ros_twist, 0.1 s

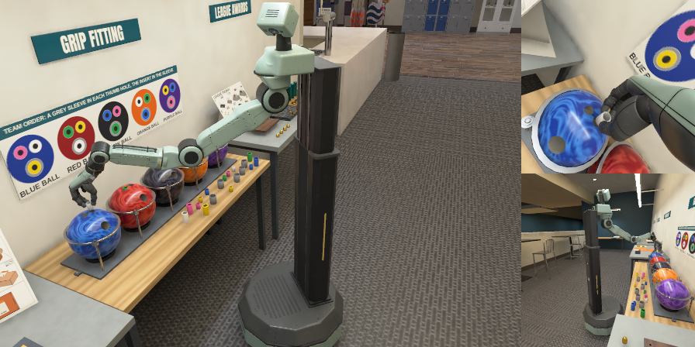R 878 -79 264, -8 -9 -99, 92 -39 -4, 15, tips 19 38 148, 31 74 149, 8 70 149, -13 51 68. Base. Camera 552 1426 1100, -24 -85 -48, -96 29 -4

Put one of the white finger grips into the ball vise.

twist: {linear: {x: -0.003, y: -0.005, z: -0.023}, angular: {x: 0.01, y: -0.04, z: 0.00}}
gripper: {position: 0.000}
thumb: {thumb_x: 0.000, thumb_y: 0.000, thumb_z: 0.000}
index: {index_x: 0.000, index_y: 0.000, index_z: 0.000}
middle: {middle_x: 0.000, middle_y: 0.000, middle_z: 0.000}
ring: {ring_x: 0.000, ring_y: 0.000, ring_z: 0.000}
cmd_vel: {linear: {x: 0.000, y: 0.000}, angular: {z: 0.00}}
